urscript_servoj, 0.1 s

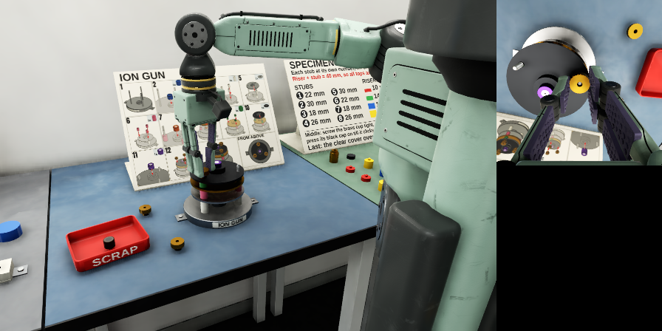R joints 38 110 -79 110 112 -93 55, 640 158 129, 0 0 -100, -34 94 0, 22. Torso joints 597. Base. Camera -15 299 418, 86 -31 -40, -34 -94 1
servoj([0.6567, 1.9179, -1.3859, 1.9146, 1.9609, -1.6244, 0.9534])
rq_move(208)
set_torso([0.597])
set_base([0.000, 0.000, 0.0000])

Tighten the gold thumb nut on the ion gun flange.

servoj([0.6576, 1.9111, -1.3839, 1.9221, 1.9493, -1.6240, 1.4481])
rq_move(218)
set_base([0.000, 0.000, -0.0001])
